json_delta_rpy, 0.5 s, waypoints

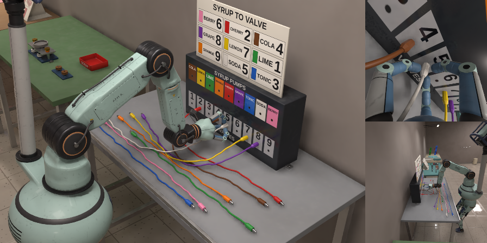R 656 0 72, 98 0 -20, 10 -86 49, 23, tips 0 -20 132, 17 10 131, -16 9 131. Base. Camera -477 -1204 1101, 52 68 -52, 79 -61 0

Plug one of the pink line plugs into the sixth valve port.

{"arm": {"position": {"x": -43.0, "y": -7.2, "z": 44.4}, "grip": 0.21, "thumb": {"thumb_x": 0.0, "thumb_y": -2.9, "thumb_z": 0.5}, "index": {"index_x": 2.9, "index_y": 1.5, "index_z": 0.5}, "middle": {"middle_x": -3.3, "middle_y": 2.0, "middle_z": 0.6}}, "base": {"forward": 0.1, "left": -0.3, "turn_left": 0.0}}
